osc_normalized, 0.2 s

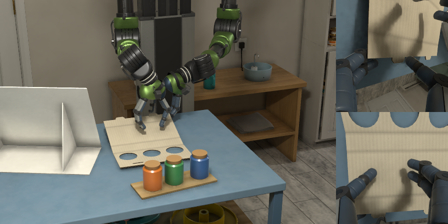R 503 -246 63, 14 -8 -99, 5 -100 9, 52, tips 0 -35 146, 12 34 147, -12 34 147. L 402 -190 59, 11 -56 -82, 12 -81 57, 46, tips 0 32 146, 12 -31 146, -12 -31 147. Base. Camera 2184 -733 807, -88 29 -37, 31 95 -1

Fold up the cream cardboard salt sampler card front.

[0.000, -0.002, -0.006, 0.000, 0.000, 0.000, 0.16, 0.000, 0.000, 0.000, 0.000, 0.000, 0.000, 0.000, 0.000, 0.000, -0.005, 0.005, -0.065, 0.007, 0.005, -0.006, 0.27, 0.000, 0.000, 0.000, 0.000, 0.000, 0.000, 0.000, 0.000, 0.000, 0.000, 0.000, 0.000]
